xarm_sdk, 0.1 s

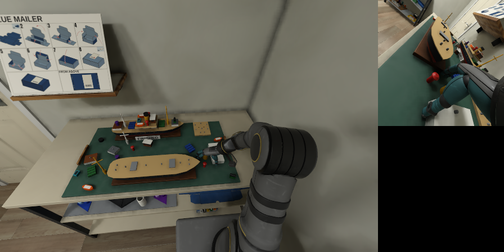R 413 30 24, 2 7 -100, 36 93 7, 81, tips 13 -9 103, 18 88 104, 3 89 105. Base. Head -5 44. Camera 22 152 645, 72 -6 -69, -8 -100 0
arm.set_servo_cartesian([412.7, 29.5, 23.8, 175.8, -0.2, 159.0])
arm.set_gripper_position(850)
arm.move_thumb(12.8, -9.4, 103.3)
arm.move_index(17.8, 87.9, 104.3)
arm.move_middle(3.4, 88.8, 105.3)
base.move(0.0, 0.0, 0.0)
head.move(-4.7, 43.5)

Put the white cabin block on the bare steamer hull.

arm.set_servo_cartesian([419.5, 29.8, 23.6, 175.8, -0.2, 159.0])
arm.move_thumb(12.6, -9.3, 103.3)
arm.move_index(17.8, 88.0, 104.3)
arm.move_middle(3.4, 88.6, 105.3)
base.move(-0.1, 0.0, 0.0)
